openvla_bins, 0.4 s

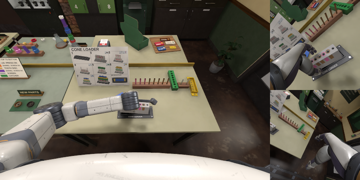R 429 13 296, 0 57 82, 0 -82 57, 96, tips 15 -12 123, 23 106 124, 6 106 125, -10 40 66, -21 39 59. L -3 86 683, -2 63 78, -4 78 -63, 66, tips 15 -6 124, 24 -87 125, 6 -87 125, -10 -40 66, -22 -39 60. Base. Head 0 55. Camera 707, 0 -57 -82

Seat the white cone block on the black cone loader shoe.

128 128 128 128 128 128 255 128 128 128 128 128 128 128 128 128 128 128 128 128 128 128 130 129 142 93 120 131 175 128 128 128 128 128 128 128 128 128 128 128 128 128 128 128 128 128 128 128 128
